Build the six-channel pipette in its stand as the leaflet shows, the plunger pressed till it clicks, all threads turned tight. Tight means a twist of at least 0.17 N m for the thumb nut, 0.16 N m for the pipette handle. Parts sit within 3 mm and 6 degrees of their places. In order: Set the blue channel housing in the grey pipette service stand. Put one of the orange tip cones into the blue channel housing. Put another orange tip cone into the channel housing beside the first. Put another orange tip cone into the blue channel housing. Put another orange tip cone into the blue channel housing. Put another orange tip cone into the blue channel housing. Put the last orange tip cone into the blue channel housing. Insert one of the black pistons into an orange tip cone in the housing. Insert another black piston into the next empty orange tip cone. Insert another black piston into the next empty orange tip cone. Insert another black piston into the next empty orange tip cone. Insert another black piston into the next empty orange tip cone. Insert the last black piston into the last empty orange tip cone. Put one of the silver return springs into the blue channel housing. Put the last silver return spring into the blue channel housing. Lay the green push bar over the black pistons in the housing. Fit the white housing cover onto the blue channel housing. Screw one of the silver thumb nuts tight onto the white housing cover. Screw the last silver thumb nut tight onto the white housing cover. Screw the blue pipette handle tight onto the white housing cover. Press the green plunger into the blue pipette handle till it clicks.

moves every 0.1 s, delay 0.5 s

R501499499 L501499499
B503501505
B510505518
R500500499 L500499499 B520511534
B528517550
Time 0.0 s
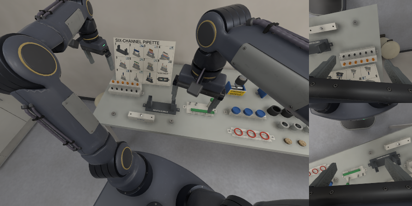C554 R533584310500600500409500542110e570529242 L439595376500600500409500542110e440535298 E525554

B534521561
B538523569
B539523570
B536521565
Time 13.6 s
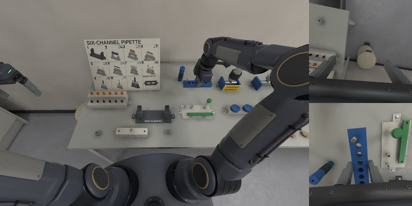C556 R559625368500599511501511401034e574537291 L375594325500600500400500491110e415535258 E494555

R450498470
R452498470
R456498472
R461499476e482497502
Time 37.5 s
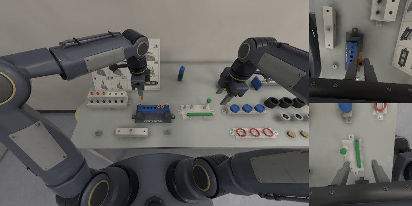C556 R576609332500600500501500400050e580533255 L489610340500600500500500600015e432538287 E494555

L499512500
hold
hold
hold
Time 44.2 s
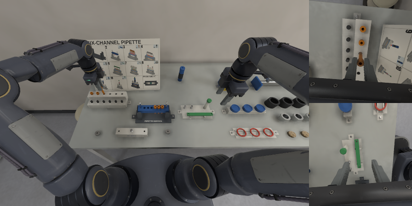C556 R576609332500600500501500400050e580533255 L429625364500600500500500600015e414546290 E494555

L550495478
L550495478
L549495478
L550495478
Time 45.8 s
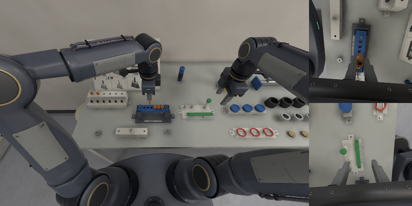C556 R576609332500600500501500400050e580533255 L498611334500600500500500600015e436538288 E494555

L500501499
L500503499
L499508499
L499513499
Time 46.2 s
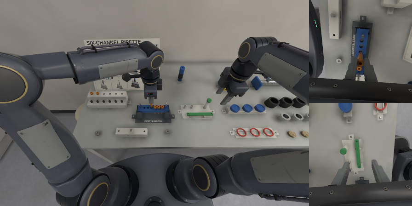C556 R576609332500600500501500400050e580533255 L498615334500600500500500600015e437538290 E494555

L499520499
L500525499
L499525499
L499520499
L499513499
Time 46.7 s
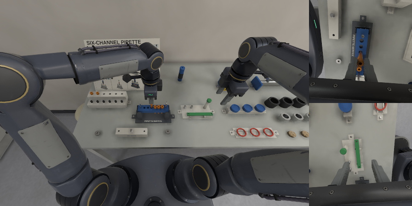C556 R576609332500600500501500400050e580533255 L499616334500600500500500600015e437539290 E494555

L500507499
hold
hold
L500500499500500500511
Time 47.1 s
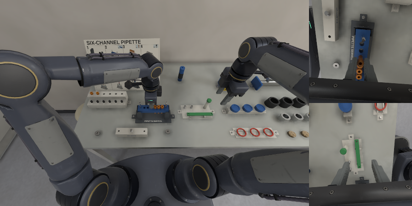C556 R576609332500600500501500400050e580533255 L499625334500600500500500600015e438540293 E494555

hold
hold
L499500499
L499497499
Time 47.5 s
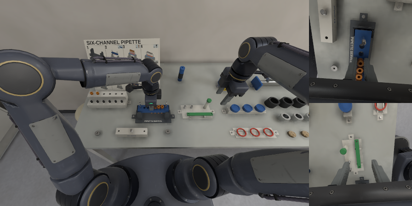C556 R576609332500600500501500400050e580533255 L499630334500600500500500600015e438541295 E494555

L499487499
L497475500
L487467504
L475466509
L461475514
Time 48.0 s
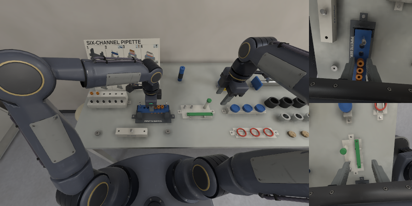C556 R576609332500600500501500400050e580533255 L499631334500600500500500600026e438541295 E494555

L451487517
L448496518
L448499518
L448500518
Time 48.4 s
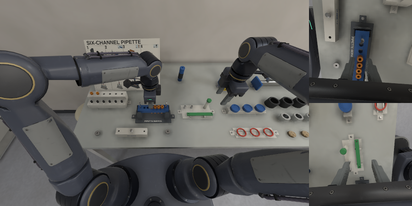C556 R576609332500600500501500400050e580533255 L498624334500600500500500600026e436539291 E494555

L448500518
L447499519
L447499519
L448500519
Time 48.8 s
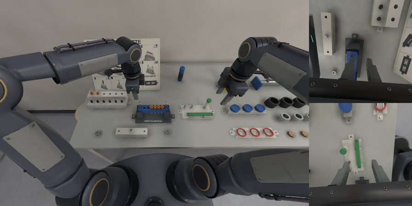C556 R576609332500600500501500400050e580533255 L478615342500600500500500600026e428538285 E494555

L448500518
L447501519
L450504518
L458517515
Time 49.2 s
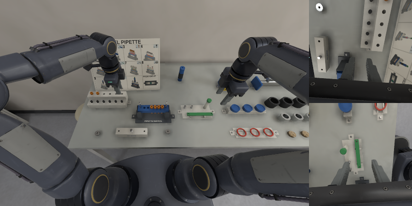C556 R576609332500600500501500400050e580533255 L457615350500600500500500600026e421539282 E494555

L467530511
L480540506
L491542502
L498536500
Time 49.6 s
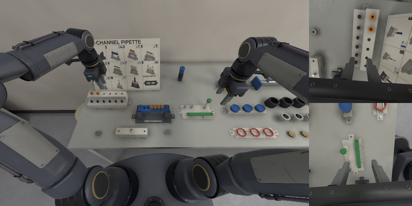C556 R576609332500600500501500400050e580533255 L437615357500600500500500600026e416542284 E494555

L500526499
L500514499
L500507499
hold
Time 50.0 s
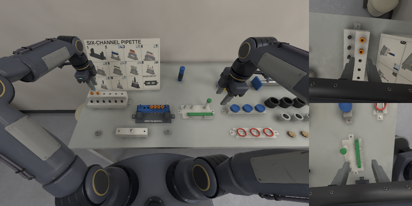C556 R576609332500600500501500400050e580533255 L421627364500600499500501600026e412547289 E494555

hold
L500499499501500500485
hold
L500499499500500500500
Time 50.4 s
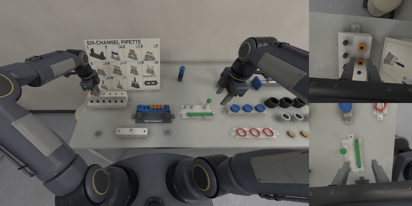C556 R576609332500600500501500400050e580533255 L420639364500600499500501600026e411550292 E494555

hold
hold
hold
hold
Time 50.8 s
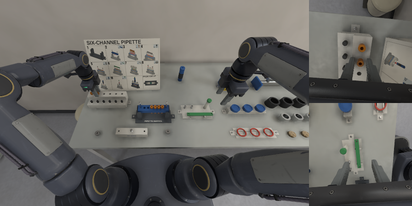C556 R576609332500600500501500400050e580533255 L420639364500600500500500600026e411550292 E494555

hold
L500487499
L500472499
L501457500
L503450499
L515451494
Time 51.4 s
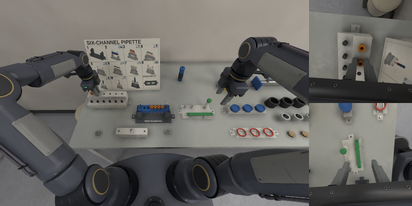C556 R576609332500600500501500400050e580533255 L420639364500600500500500600015e411550292 E494555

L529459487
L541472482
L548482480
L552487479
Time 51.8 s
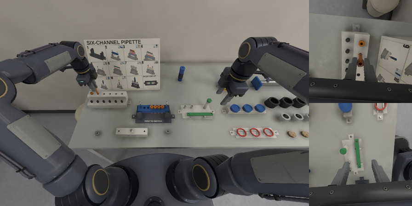C556 R576609332500600500501500400050e580533255 L420629364500600500500500600015e412548289 E494555

L553488478
L553489478
L552489479e509496499
L551489479
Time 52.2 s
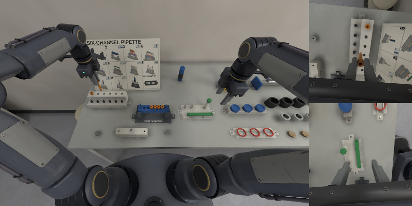C556 R576609332500600500501500400050e580533255 L431612360500600500500500600015e416542283 E494555

L552489478
L552488478
L551489479
L546494481
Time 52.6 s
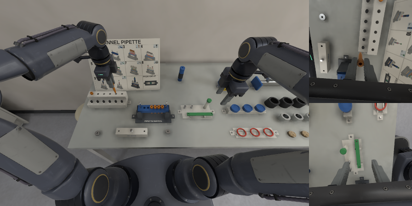C556 R576609332500600500501500400050e580533255 L455607350499600500500500600015e421538280 E494555

L538500484
L527508488
L518515491
L510520494
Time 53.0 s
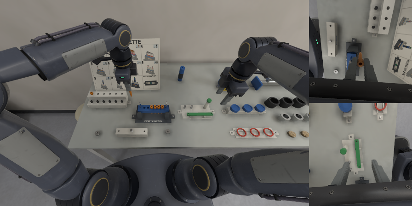C556 R576609332500600500501500400050e580533255 L477602341500600500500500600015e426537281 E494555

L505523497
L502523498
L500520499
L499511499
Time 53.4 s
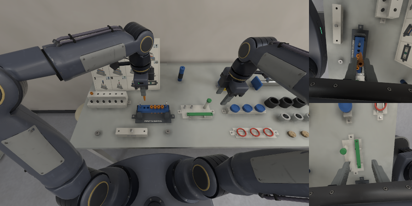C556 R576609332500600500501500400050e580533255 L492604335500600500500500600015e432537284 E494555

L499504499
hold
hold
L499501499
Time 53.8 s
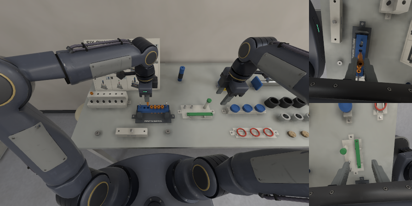C556 R576609332500600500501500400050e580533255 L494613334500600500500500600015e434537287 E494555

L499504499
L500509499
L500513499
L499520499
L499525499
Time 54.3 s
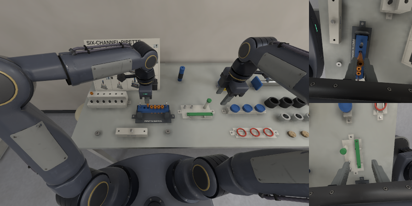C556 R576609332500600500501500400050e580533255 L494615334500600500500500600015e434538287 E494555

L500524499
L500520499
L499513499
L499507499
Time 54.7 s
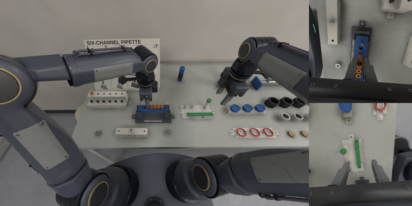C556 R576609332500600500501500400050e580533255 L494620334500600500500500600015e434538289 E494555

hold
hold
hold
hold
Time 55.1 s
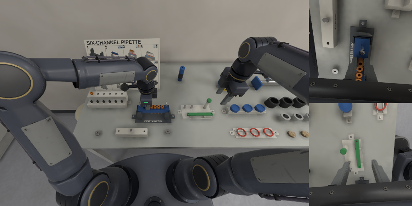C556 R576609332500600500501500400050e580533255 L494630334500600500500500600015e435540292 E494555

L500500499500500500511
hold
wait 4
L499493499
L499481499
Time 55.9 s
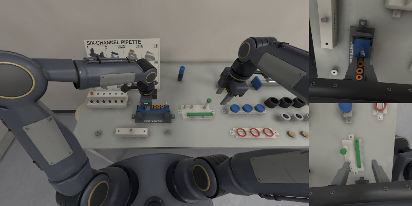C556 R576609332500600500501500400050e580533255 L494631334500600500500500600015e436540293 E494555

L492469502
L480463507
L465469512
L453482515
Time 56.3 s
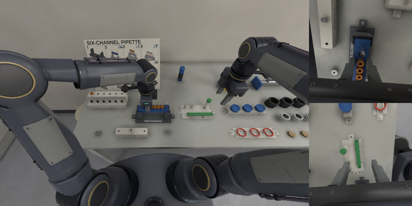C556 R576609332500600500501500400050e580533255 L494631334500600500500500600026e436540293 E494555

L447493518
L445498519
L447500518
L445500518
